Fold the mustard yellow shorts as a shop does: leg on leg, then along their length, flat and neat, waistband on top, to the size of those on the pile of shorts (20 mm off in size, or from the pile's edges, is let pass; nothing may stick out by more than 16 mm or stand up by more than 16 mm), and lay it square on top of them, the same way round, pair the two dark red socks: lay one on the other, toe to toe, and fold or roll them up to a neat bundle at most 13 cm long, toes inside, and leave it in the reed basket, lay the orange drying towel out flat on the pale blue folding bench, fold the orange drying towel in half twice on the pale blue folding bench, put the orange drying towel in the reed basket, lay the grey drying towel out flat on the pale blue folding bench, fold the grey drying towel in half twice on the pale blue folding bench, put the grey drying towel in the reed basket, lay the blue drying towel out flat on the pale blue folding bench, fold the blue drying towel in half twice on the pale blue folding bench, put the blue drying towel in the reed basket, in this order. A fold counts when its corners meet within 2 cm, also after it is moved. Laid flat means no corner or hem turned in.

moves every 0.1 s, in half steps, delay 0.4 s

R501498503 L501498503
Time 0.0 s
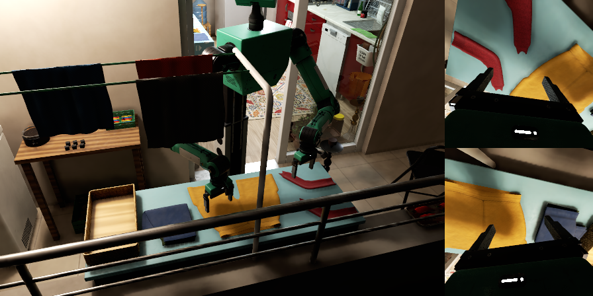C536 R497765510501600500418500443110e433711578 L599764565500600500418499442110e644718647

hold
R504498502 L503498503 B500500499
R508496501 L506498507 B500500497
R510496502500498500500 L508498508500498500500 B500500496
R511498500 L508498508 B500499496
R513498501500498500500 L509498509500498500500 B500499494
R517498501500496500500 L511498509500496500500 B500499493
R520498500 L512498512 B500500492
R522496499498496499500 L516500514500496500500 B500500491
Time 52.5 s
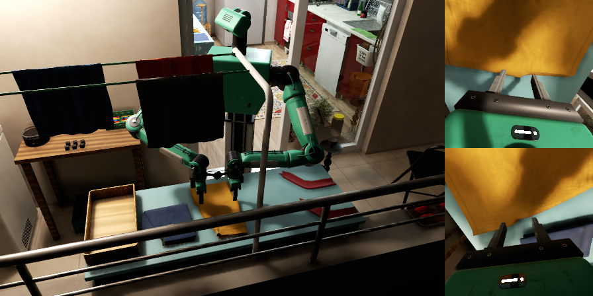C536 R475793549500600500518500402056e399719600 L515793556500600500482500598055e607739570

R504528502 L497528501
R504522502 L498520504
R502512501 L499512502
R502504501
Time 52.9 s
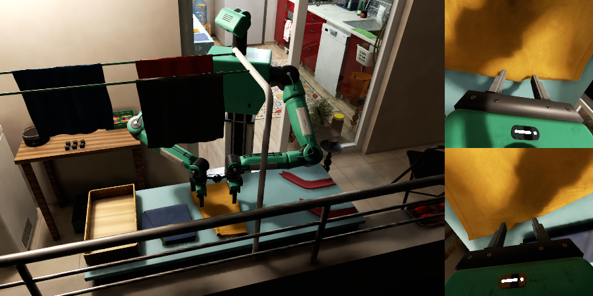C536 R475799549500600500518500402056e400721601 L514798556500600500482500598055e606740571

L499500502
hold
hold
hold
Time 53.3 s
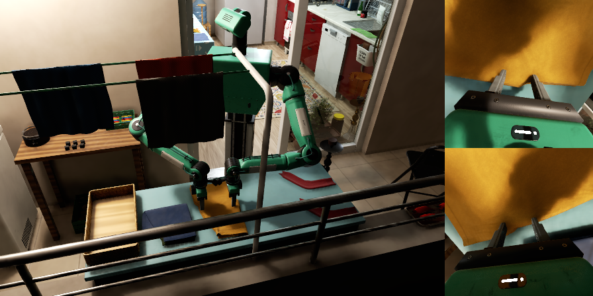C536 R476803549500600500518500402056e402723601 L513802556500600500482500598055e605742572

R499500502 L502500501
R499504502 L502504501
R501506503 L501506503
R501504503 L501506503
R501504503 L502504501
R499504502 L502504501
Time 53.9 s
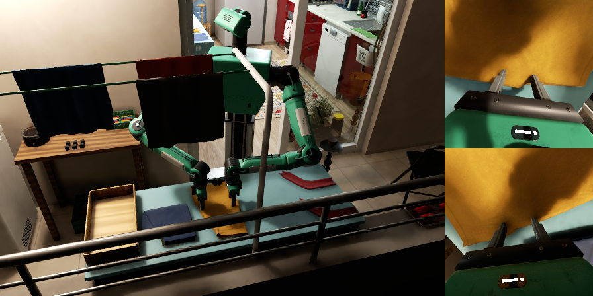C536 R476803549500600500518500402056e402723601 L513803556500600500482500598055e605742572

R502504501 L499506502
R502504501 L499506502
R501504503 L501506503
hold
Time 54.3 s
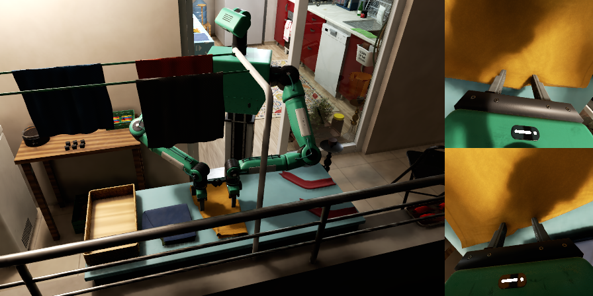C536 R476805549500600500518500402056e402724601 L513804556500600500482500598055e605743573

L502504501502500501500
hold
hold
hold
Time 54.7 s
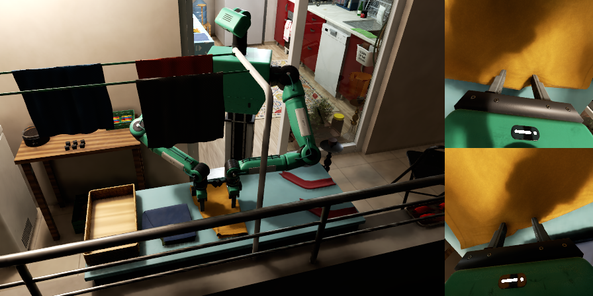C536 R476805549500600499518500402056e402724601 L513805556500600500482500598055e604743573

hold
R499504502500500500490 L501506503500500500490
R499504502500500500490 L501506503500500500490
R501504503500500500490 L501504503
hold
R501504503500500500493 L501504503500500500492
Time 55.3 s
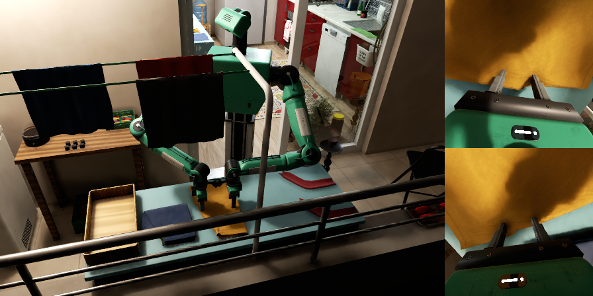C536 R476805549500600499518499402056e402724601 L513805556500600500482500598055e605743573

L501506503
hold
hold
R499504502500500500490 L502504501500500500491
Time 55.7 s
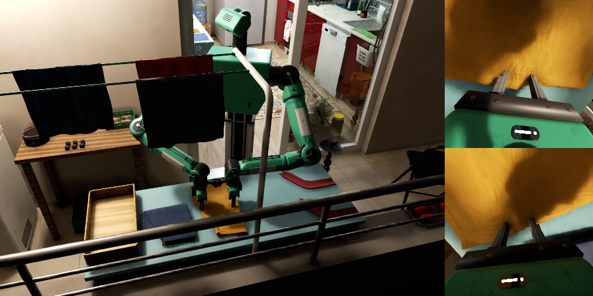C536 R476805549500600499518499402045e402724601 L513805556500600500482500598046e605743573

R499504502500500500490
R501506503500500500493 L501506503500500500492
hold
R499504502
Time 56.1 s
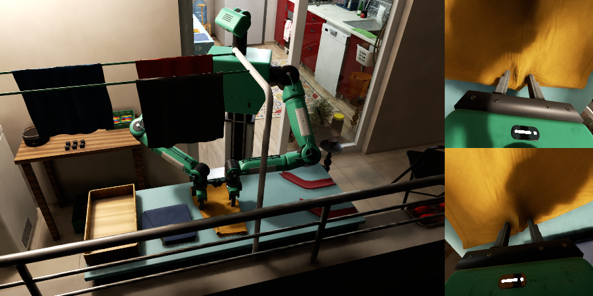C536 R476805549500600499518499402030e402724601 L513805556500600500482500598031e605743573

hold
R499504502502500501490 L503506503501500498490
R499504502500500500490 L503504503501500498490
R501504503500500500493 L502506505502500501493
hold
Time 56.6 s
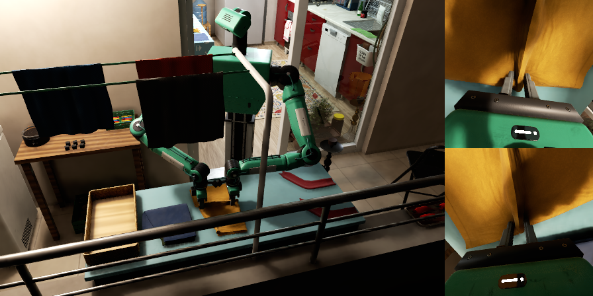C536 R476805549500600499518499402023e402724601 L513805556499600500482500598023e605743573

R501506503500500500494 L503506503501500498494
R498506504500500500494 L503506503501500498494
R498504504
hold
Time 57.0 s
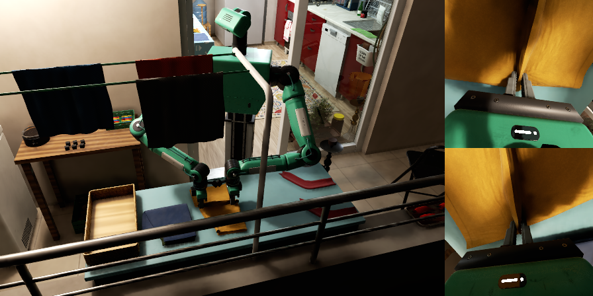C536 R476805549500600499518499402011e402724601 L513805555499600500482500598011e605743573

hold
L503506503
hold
hold
R498494504 L503496503
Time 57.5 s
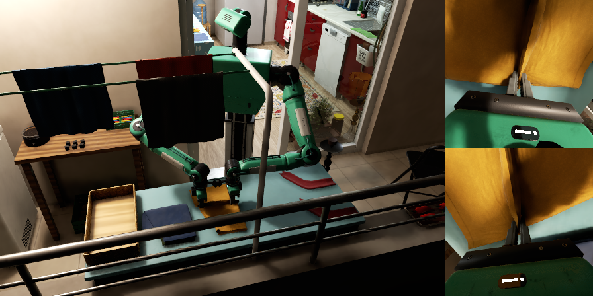C536 R476805549501600499518499402007e402725601 L513804556500600500482500598008e605743573

R498480504 L503482503
R500466500501500503500 L502468501
R500454500 L502456501
R502450501 L502450501
R500450500 L499450502
R500452500498498499500 L498452499499500497500
R499450497496498498500 L500452496496500498500
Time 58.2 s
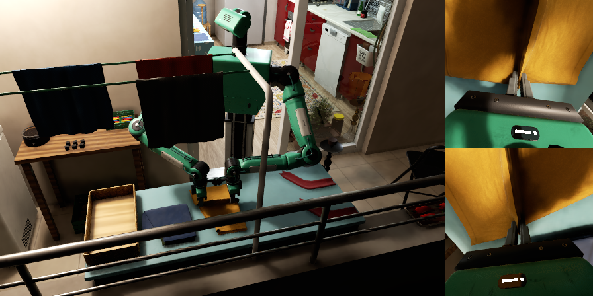C536 R476801549500600500518500402007e401723601 L513801556500600500482500598007e605742572

R499450493496500500500 L499452493496500498500
R500452491496500500500 L499452493496500498500
R500452489496498498500 L498452490496500498500
R499452488496498498500 L497454492496498498500
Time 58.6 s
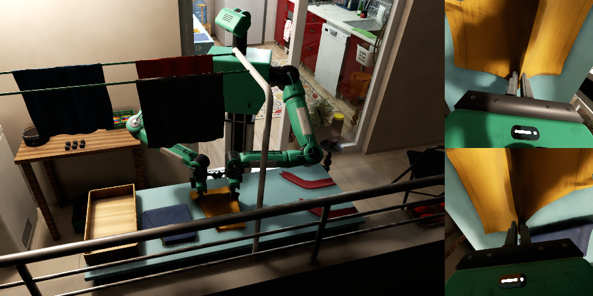C536 R476791548500600499519499402007e399719600 L513790555500600500482500598007e605739569

R499454488496500500500 L498454490496498500500
R499456488 L498456490496500500500
R500466491498500499500e497480492 L499466493
R500478496 L500478496498500499500
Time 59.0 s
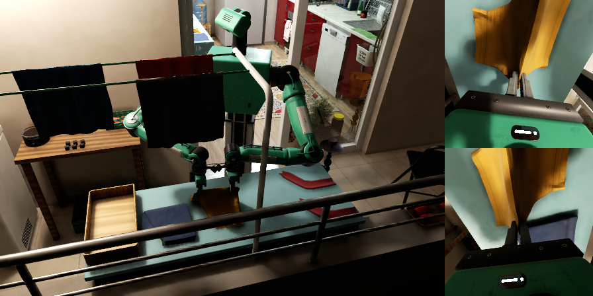C536 R476780546501600496520496402007e397714599 L513780553501600497482504598007e604736566

R500488500 L500490500
L501496503
hold
hold
